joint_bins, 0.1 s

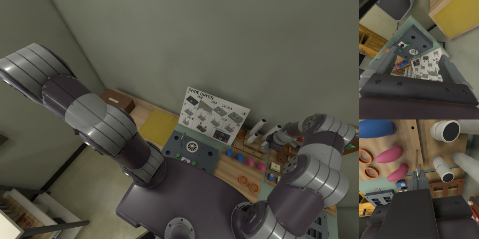R joints 14 62 18 72 0 28 -103, 511 -296 157, 1 0 -100, 100 -1 1, 5. L joints 85 18 22 114 22 49 -158, 145 436 353, 25 -37 -90, 82 57 -1, 94. Torso joints 888. Base. Camera 3 32 969, 47 24 -85, 45 -89 0

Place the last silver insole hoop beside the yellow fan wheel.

128 120 128 133 128 130 128 0 128 128 128 128 128 128 128 255 128 128 128 128
